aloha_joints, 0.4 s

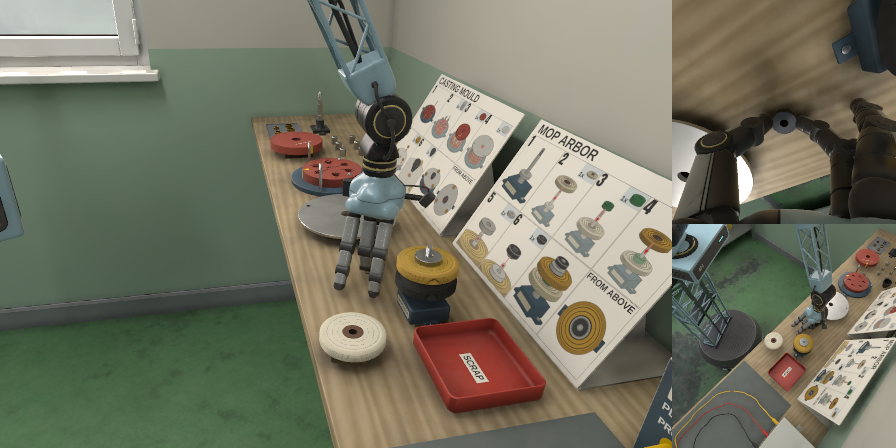R joints -9 58 -15 100 30 26 122, 724 -26 873, 0 0 -100, -85 -52 0, 29, tips 0 -27 175, 30 95 177, 0 25 178, -30 106 172. Torso joints 679. Base. Camera 137 -635 1372, 56 69 -45, 78 -62 2
[-0.159, 1.015, -0.264, 1.740, 0.532, 0.459, 2.124, 0.19, 0.000, -0.027, 0.175, 0.030, 0.095, 0.177, 0.000, 0.025, 0.178, -0.030, 0.106, 0.172, 0.679, 0.000, 0.000, 0.000]

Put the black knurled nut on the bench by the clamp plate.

[-0.161, 1.014, -0.266, 1.740, 0.531, 0.462, 2.126, 0.19, 0.000, -0.028, 0.176, 0.030, 0.095, 0.177, 0.000, 0.026, 0.178, -0.030, 0.107, 0.172, 0.679, 0.000, 0.000, 0.000]
